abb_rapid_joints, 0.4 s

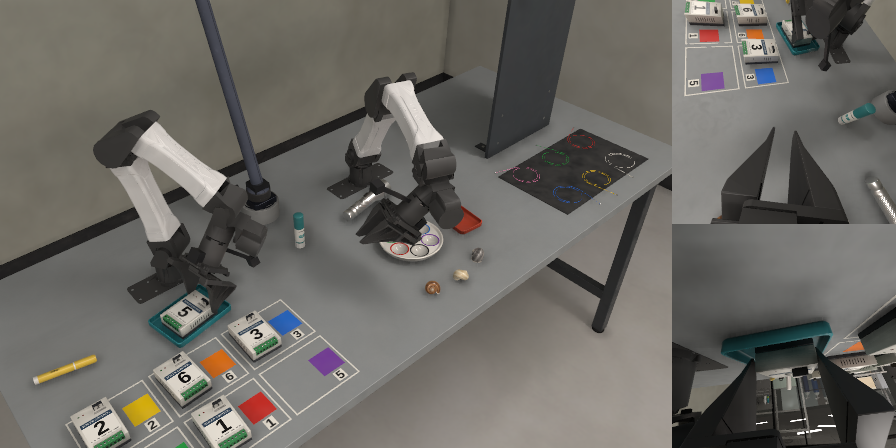R joints 34 -15 144 71 127 120, 201 -292 27, 10 -65 -75, 98 17 -1, 75. L joints 20 32 76 77 45 85, 377 21 149, -30 -65 -70, -92 40 3, 24. Camera 1183 -716 1060, -60 49 -63, 64 76 -2
T_ROB_R: MoveAbsJ [33.6,-15.1,143.8,71.1,126.7,120.0], vmax, fine, tool0;
T_ROB_R: g_MoveTo 75.0;
T_ROB_L: MoveAbsJ [20.2,31.8,76.2,76.7,44.5,85.4], vmax, fine, tool0;
T_ROB_L: g_MoveTo 23.7;

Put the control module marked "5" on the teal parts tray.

T_ROB_R: MoveAbsJ [33.9,-16.7,141.8,74.2,126.4,120.0], vmax, fine, tool0;
